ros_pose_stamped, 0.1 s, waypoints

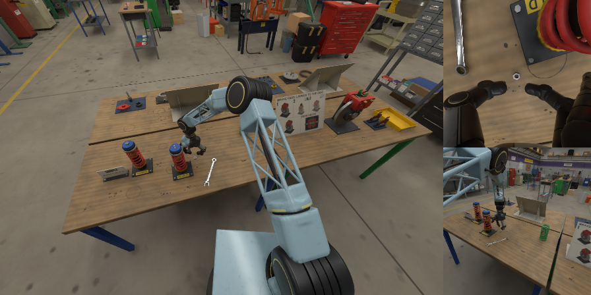R 704 431 53, 0 0 -100, 4 100 0, 33, tips 0 -31 159, 30 124 157, 0 25 160, -30 125 157. Camera 17 208 935, 65 3 -76, 5 -100 0
pose: {position: {x: 0.7036, y: 0.4305, z: 0.0532}, orientation: {x: -0.018, y: -1.000, z: 0.001, w: 0.002}}
gripper: {position: 0.0325}
thumb: {thumb_x: 0.0000, thumb_y: -0.0312, thumb_z: 0.1587}
index: {index_x: 0.0303, index_y: 0.1244, index_z: 0.1570}
middle: {middle_x: 0.0000, middle_y: 0.0246, middle_z: 0.1597}
ring: {ring_x: -0.0303, ring_y: 0.1247, ring_z: 0.1569}

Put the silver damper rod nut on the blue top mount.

pose: {position: {x: 0.7036, y: 0.4306, z: 0.0532}, orientation: {x: -0.019, y: -1.000, z: 0.000, w: 0.001}}
gripper: {position: 0.0298}
thumb: {thumb_x: 0.0000, thumb_y: -0.0275, thumb_z: 0.1580}
index: {index_x: 0.0303, index_y: 0.1239, index_z: 0.1577}
middle: {middle_x: 0.0000, middle_y: 0.0257, middle_z: 0.1600}
ring: {ring_x: -0.0303, ring_y: 0.1248, ring_z: 0.1571}
